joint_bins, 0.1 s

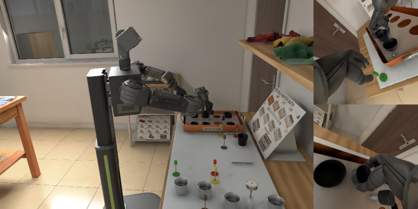R joints 71 3 -85 70 53 -54 30, 565 138 73, 0 -1 -100, 73 69 0, 48, tips 13 8 105, 20 69 105, 5 69 105, -9 36 47, -18 35 43. L joints 73 82 -86 134 48 -59 57, 432 278 129, -1 0 -100, -99 11 1, 27, tips 13 -20 104, 20 -60 105, 5 -59 105, -8 -34 56, -18 -33 50. Torso joints 751. Base. Camera 61 -1298 709, 11 93 -35, 99 -14 -6

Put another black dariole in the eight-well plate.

128 128 128 128 128 128 128 157 128 126 128 128 129 128 128 129 128 128 128 128 128 128 128 128 128 128 128 128 128 128 87 128 128 128 128 128 128 128 128 128 128 128 128 128 128 128 128 128 128 128
